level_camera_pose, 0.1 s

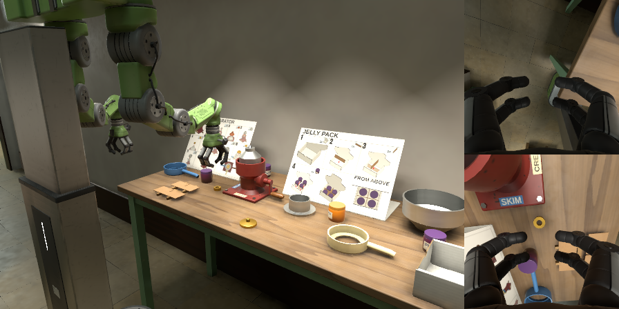R -93 449 1403, 0 100 -1, -72 0 -70, 39, tips 18 -28 131, 18 28 131, -18 28 131, -18 -28 131. L -581 445 1634, 0 100 0, 91 0 -42, 36, tips 19 26 131, 18 -26 131, -18 -26 131, -18 26 131. Base. Camera 1344, -1 27 96, 100 3 0
R477612601500600499428500430039t500500500i500500500m500500500r500500500 L355611658500600500591500458036t500500500i500500500m500500500r500500500 B500500500

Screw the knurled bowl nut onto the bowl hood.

R478622601500600500426500433040 Lt500500499
